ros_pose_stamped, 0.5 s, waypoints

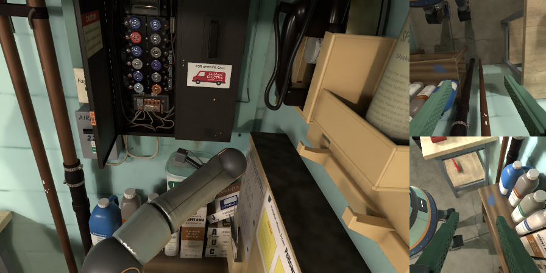R 360 -238 1319, 16 63 -76, 92 -37 -12, 57. L 382 232 1335, 0 0 -100, 0 100 0, 80. Camera -123 -291 1811, 87 -6 -49, -3 -100 7
right_pose: {position: {x: 0.3601, y: -0.2382, z: 1.3194}, orientation: {x: -0.788, y: -0.509, z: -0.253, w: 0.237}}
right_gripper: {position: 0.0568}
left_pose: {position: {x: 0.3818, y: 0.2321, z: 1.3354}, orientation: {x: 0.000, y: 1.000, z: 0.000, w: 0.001}}
left_gripper: {position: 0.0800}

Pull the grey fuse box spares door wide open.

right_pose: {position: {x: 0.4199, y: -0.3061, z: 1.3817}, orientation: {x: -0.808, y: -0.551, z: -0.202, w: -0.051}}
right_gripper: {position: 0.0440}
left_pose: {position: {x: 0.3818, y: 0.2321, z: 1.3353}, orientation: {x: 0.000, y: 1.000, z: 0.000, w: 0.000}}
